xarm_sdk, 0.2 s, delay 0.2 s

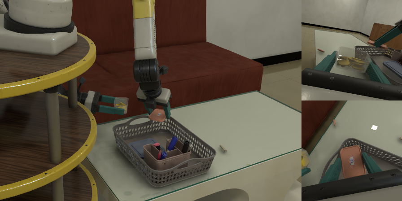R 476 -376 131, 57 -8 -82, -14 -99 0, 59. L 548 -207 99, 25 -96 -14, -97 -25 0, 80. Camera -765 -607 741, 89 19 -41, 23 -97 5
right.set_servo_cartesian([476.0, -376.3, 131.0, 179.9, -35.1, -8.3])
right.set_gripper_position(458)
left.set_servo_cartesian([548.1, -207.4, 98.6, -178.9, -82.0, -76.8])
left.set_gripper_position(615)

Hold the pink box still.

right.set_servo_cartesian([476.7, -376.0, 71.6, 179.9, -35.0, -8.2])
right.set_gripper_position(340)
left.set_servo_cartesian([548.1, -207.3, 98.6, -179.2, -82.0, -76.4])
left.set_gripper_position(482)
